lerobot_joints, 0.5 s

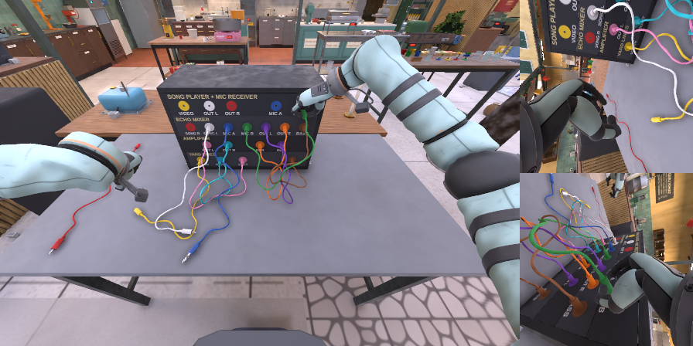R joints 86 47 -40 69 119 -85 -37, 662 -129 269, 44 4 -90, 1 100 5, 2, tips 14 28 90, 15 48 92, 5 38 53. L joints 96 90 -82 135 83 -106 93, 475 334 197, 6 53 -85, -100 3 -5, 14, tips 15 -21 90, 15 -58 91, 5 -36 62. Torso joints 199. Base. Head 0 35. Camera 177 1 521, 70 0 -71, 0 -100 0
{"right_j1.pos": 86.3, "right_j2.pos": 47.4, "right_j3.pos": -40.2, "right_j4.pos": 69.2, "right_j5.pos": 119.4, "right_j6.pos": -85.2, "right_j7.pos": -36.8, "right_grip.pos": 2, "right_thumb_x.pos": 14.4, "right_thumb_y.pos": 28.4, "right_thumb_z.pos": 89.6, "right_index_x.pos": 15.3, "right_index_y.pos": 48.2, "right_index_z.pos": 91.8, "right_middle_x.pos": 5.5, "right_middle_y.pos": 37.8, "right_middle_z.pos": 52.8, "left_j1.pos": 96.2, "left_j2.pos": 90.3, "left_j3.pos": -82.2, "left_j4.pos": 135.1, "left_j5.pos": 83.1, "left_j6.pos": -105.6, "left_j7.pos": 92.7, "left_grip.pos": 17, "left_thumb_x.pos": 14.8, "left_thumb_y.pos": -20.8, "left_thumb_z.pos": 90.1, "left_index_x.pos": 14.6, "left_index_y.pos": -58.3, "left_index_z.pos": 91.0, "left_middle_x.pos": 5.3, "left_middle_y.pos": -36.3, "left_middle_z.pos": 62.3, "t1.pos": 198.7, "forward.pos": 0.0, "left.pos": 0.0, "turn_left.pos": 0.0, "pan.pos": 0.0, "tilt.pos": 34.9}

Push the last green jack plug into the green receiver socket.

{"right_j1.pos": 87.3, "right_j2.pos": 46.0, "right_j3.pos": -40.2, "right_j4.pos": 65.9, "right_j5.pos": 119.5, "right_j6.pos": -85.7, "right_j7.pos": -38.4, "right_grip.pos": 0, "right_thumb_x.pos": 17.4, "right_thumb_y.pos": 46.4, "right_thumb_z.pos": 80.6, "right_index_x.pos": 20.3, "right_index_y.pos": 29.2, "right_index_z.pos": 77.8, "right_middle_x.pos": 5.5, "right_middle_y.pos": 37.8, "right_middle_z.pos": 52.7, "left_j1.pos": 96.2, "left_j2.pos": 90.3, "left_j3.pos": -82.2, "left_j4.pos": 135.1, "left_j5.pos": 83.1, "left_j6.pos": -105.6, "left_j7.pos": 92.7, "left_grip.pos": 18, "left_thumb_x.pos": 14.5, "left_thumb_y.pos": -20.2, "left_thumb_z.pos": 90.2, "left_index_x.pos": 14.6, "left_index_y.pos": -58.1, "left_index_z.pos": 90.9, "left_middle_x.pos": 5.3, "left_middle_y.pos": -36.3, "left_middle_z.pos": 62.4, "t1.pos": 198.7, "forward.pos": 0.1, "left.pos": 0.0, "turn_left.pos": 0.0, "pan.pos": -0.1, "tilt.pos": 34.9}
